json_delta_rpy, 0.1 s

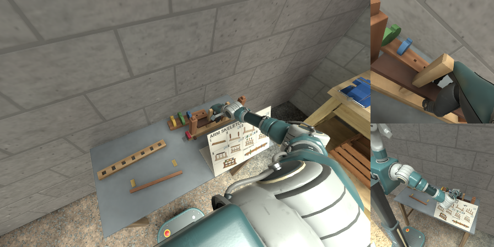R 524 -449 111, 3 -3 -100, 100 -7 3, 42, tips 15 21 124, 23 76 126, 6 79 124, -10 43 56, -22 41 51. Base. Head -27 56. Camera 116 -39 867, 50 -25 -83, -45 -89 0

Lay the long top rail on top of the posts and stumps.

{"arm": {"grip": 0.58, "middle": {"middle_x": 0.0, "middle_y": -1.3, "middle_z": 0.0}, "ring": {"ring_x": 0.0, "ring_y": -1.2, "ring_z": 4.2}, "little": {"little_x": 1.0, "little_y": -1.2, "little_z": 4.1}}}
